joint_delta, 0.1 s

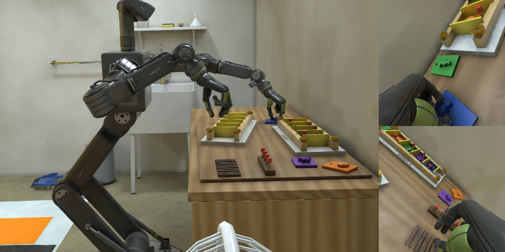R joints 142 104 -116 117 84 -80 10, 371 -456 186, 0 0 -100, 100 9 0, 14, tips 15 32 124, 24 61 126, 7 62 125, -10 40 66, -21 39 60. L joints 89 28 -105 51 109 -41 -16, 685 194 37, 0 0 -100, -85 53 0, 10, tips 15 -28 124, 16 -62 125, 6 -44 72, -10 -40 63, -21 -39 57. Torso joints 404. Base. Camera 309 -1868 445, -2 98 -21, 100 1 -3

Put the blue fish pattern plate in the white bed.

Rt500500500i501500500m500500500r500500499l500500500 L500502499503499501501490t501489497i501509497m500500497r500500497l501499498 B500500500
